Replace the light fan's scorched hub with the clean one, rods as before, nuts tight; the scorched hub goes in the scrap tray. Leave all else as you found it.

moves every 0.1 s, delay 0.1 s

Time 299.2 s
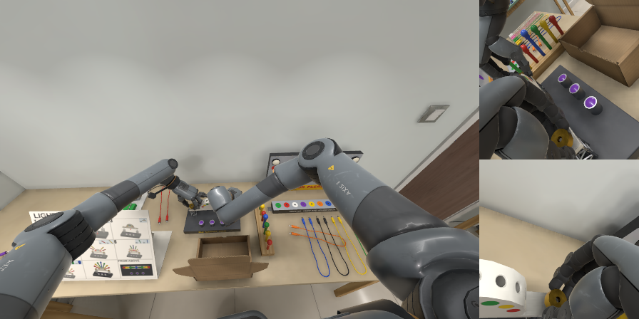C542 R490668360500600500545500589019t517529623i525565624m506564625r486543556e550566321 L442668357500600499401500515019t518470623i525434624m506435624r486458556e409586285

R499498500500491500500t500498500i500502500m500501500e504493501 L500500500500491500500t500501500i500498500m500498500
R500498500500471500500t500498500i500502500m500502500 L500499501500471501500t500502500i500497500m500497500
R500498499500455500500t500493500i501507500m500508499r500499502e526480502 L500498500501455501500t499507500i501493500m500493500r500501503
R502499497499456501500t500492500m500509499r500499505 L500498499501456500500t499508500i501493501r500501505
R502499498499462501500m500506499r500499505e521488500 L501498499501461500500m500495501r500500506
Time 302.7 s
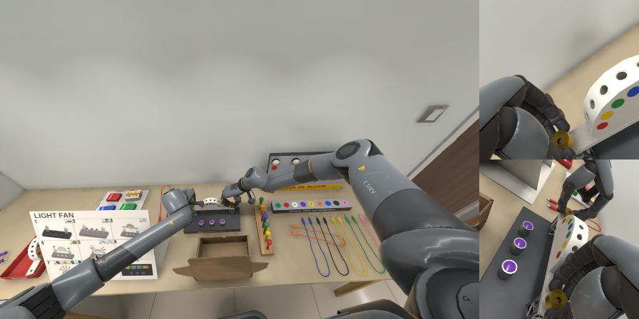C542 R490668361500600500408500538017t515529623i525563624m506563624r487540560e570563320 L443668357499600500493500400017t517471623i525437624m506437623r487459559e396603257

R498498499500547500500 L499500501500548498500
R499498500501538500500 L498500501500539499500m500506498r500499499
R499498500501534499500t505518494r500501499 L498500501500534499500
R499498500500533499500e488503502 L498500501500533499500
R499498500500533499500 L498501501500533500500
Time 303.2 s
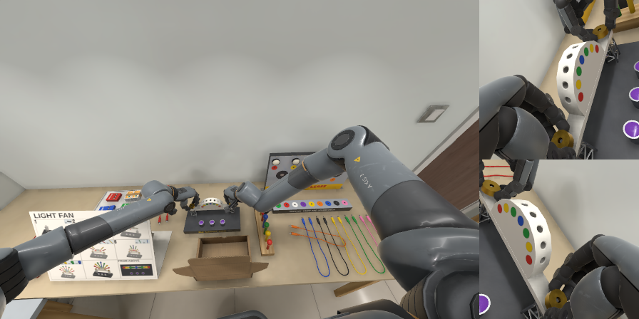C542 R490668361500600500458500591017t516530623i525564624m506563624r487542557e564558322 L443668357500600500427500432017t518471623i525437624m506438623r486458557e390583269

R499498499500533499500 L499500501500533500500
R498498500500534499500 L499500501500534499500e519511515
R498498500500541499500 L499501501499541499500
R498498501501550499500 L499501501499550499500
R499498500501540499500e475516498 L501500500500541499500t499483495i499510497
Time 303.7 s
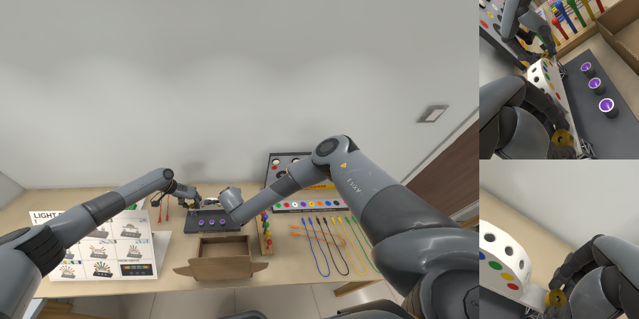C542 R490668361499600500530500595017t517530623i525564625m506563625r487542557e555567322 L442668358500600500400500498017t519469623i525436625m506437624r486458557e404586281

R499498500500519499500 L501500500500520499500
hold
hold
Rt503516495r500501499 L501500500t500484495
R499498500t501508498i500495499m500496498 Lt500492498i500504499m500503499
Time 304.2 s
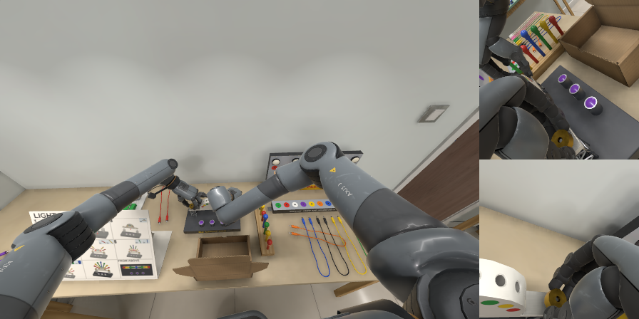C542 R490668360500600500546500589017t517530623i525564625m506563625r486542557e551568321 L442668357500600500401500515017t517470623i525436624m506437624r486458557e408586285

R499498500500499500500t500499500i500501500m500501500r500499500 L501500500500499500500t501500500i500499500m500499500
R499498500500498500500r500499501 L500500500500498500500t500501500
R499498500500494500500t500499500i500502500m500501500 L500500500500494500500t500501500i500498500m500498500
R500498500500475501500t500498500i500502500m500501500 L500500501500475501500t500501500i500498500m500498500
R500497500500457501500t500497500i500503500m500503500e528481502 L500499501500457501500t500503500i500496500m500496500
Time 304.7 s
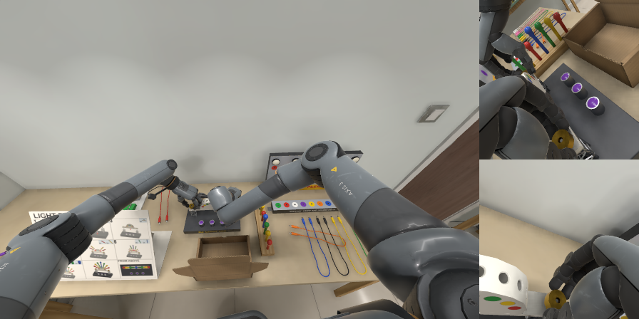C542 R490667360500600500530500596022t517527623i525567625m506566625r487542557e555566321 L442668358499600500400499498022t518473623i525433625m506435624r486458557e404586281

R501498498500455500500t500492500i501507500m500508499r500499504 L500497499500454500500t499507500i501493500m500492500r500501504
R502499498500460500500t500491500r500499505e521485500 L500497499501459500500i501493500r500502506
R502500499499463501500t500495501m500505500r500499505 L500499500501463500500i500496500r500502507
R502500500499464501500t500499500i500501500r500499505 L501500500501464500500r500501505e488508477
R501500501499464501500r500499504 L502501500500465500500m500500501r500500504
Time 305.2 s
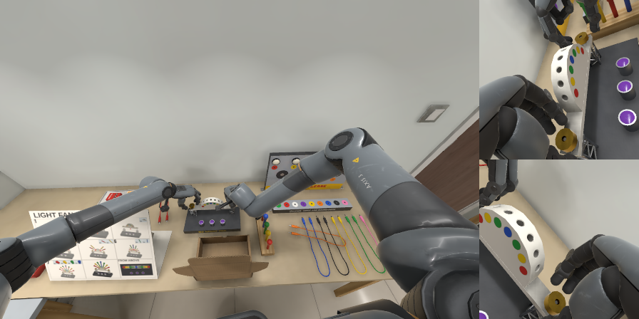C542 R490666360500600500456500590038t516519624i526573625m506574625r487541563e566558321 L442667358499600499429499429036t517479623i526426625m506427624r487460564e390585267

R501501500499464501500r500500504 L502500499501464500500
R501501500500460501500r500500502 L502500499501460500500
R501501500500452501500 L501500500501451501500
R503501501499445500500 L500500501500445501500
R503502501499442500500 L500501501500442501500
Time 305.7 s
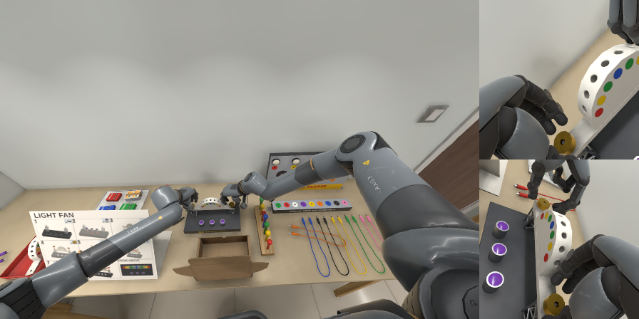C542 R490666361501600500404500527036t517520623i526573625m506574625r487540567e570561321 L443667358501600499504499400036t517479623i526426625m506427625r487460566e398605257

R502503501499441501500 L500502501500440502500
R500505499498442501500m500501500 L500503500500441502500
R498504499499450500500m500504501 L500502499500450502500
R497502498499471499500m500505501 L500501499500471502500
R497500498 L499501498
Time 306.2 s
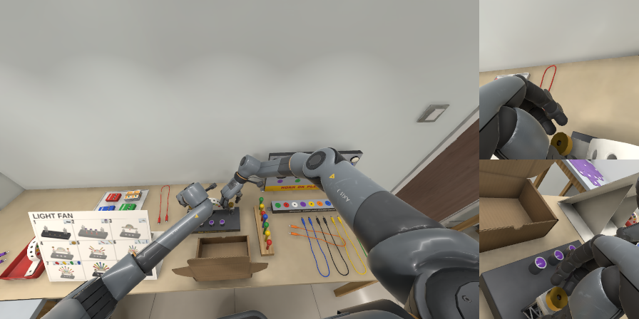C542 R491668361500600500419500441034t517520623i526573625m506570624r487540567e552573319 L443667358500600501581500442036t517479623i526426625m506427625r487460566e422616262

R498500498500499500500m500506501
Rm500507501
hold
Rm500507501
Ri500498500m500503501 Lt500499500i500501500m500502500
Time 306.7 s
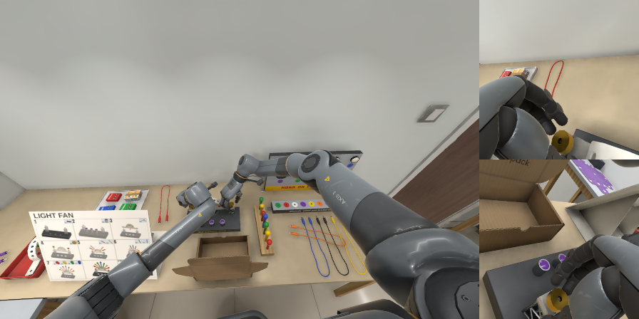C542 R491667361500600500420500440035t517521623i526573625m506572624r487540567e551573320 L442668358500600501582501442036t517479623i526426625m506427625r487460566e422616262

Rt500506501i499493500m500495501 Lt500494500i499507500m500507500
Rt500511501i499489500m500490501 Lt500488500i499512500m500511500
Rt500511500i499494500m500495500 Lt500497500i500501500m500502499
Rt500505500i499494500m500494500 Lt500501500i500501500m500502500
Rt501505498i500497499m500497498 Lt500502500i500504500m500503500
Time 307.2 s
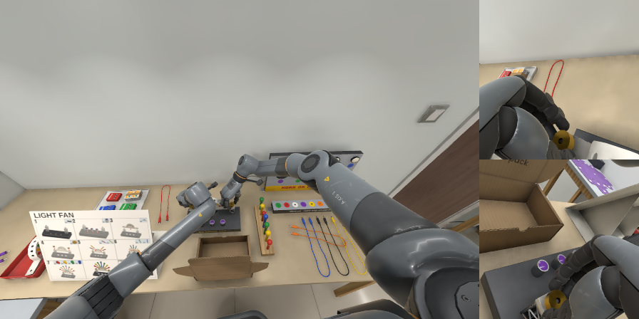C542 R491668361500600500420500440020t517528624i525565625m506565625r487540567e551573320 L443668358500600501582501442025t517474624i525432625m506434624r487460566e422616262

Rt501513496i499493498m500493497r500500498 Lt500493499i499506499m500505499
Rt502521493i499490496m500490495r500500497 L500500500t501485496i499509498m500508497r500500497
Rt502521493i499490496 L501500500t502479494i499510497m500509496
Rt502521493i499489496r500500497 Lr500500497
Ri499489497m500491497r500500497 L500499500t502481494i499510497m500510496r500500497
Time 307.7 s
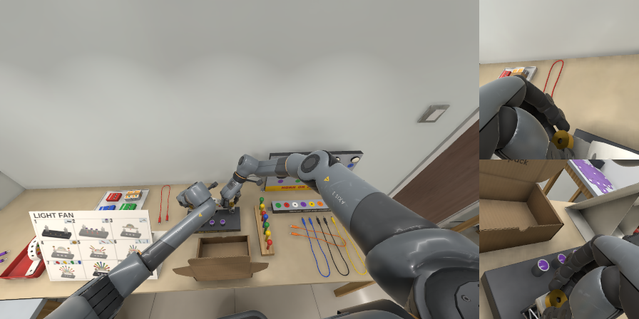C542 R491668361500600500420500440017t517529623i525563624m506563624r487540563e551573320 L443668358500600500582501442017t516471623i525437624m506437624r487459564e422616262

R499499500500516500500 L499500501500516499500r500500497e482495494
R499499500500538499500r500500497 L499500501500537499500t503481494
R499499500500551499500 L499500500500550499500r500500497
R499499500501554500500 L499501500500554499500e454479486
R499499500501554500500r500501498 L499501500500555499500
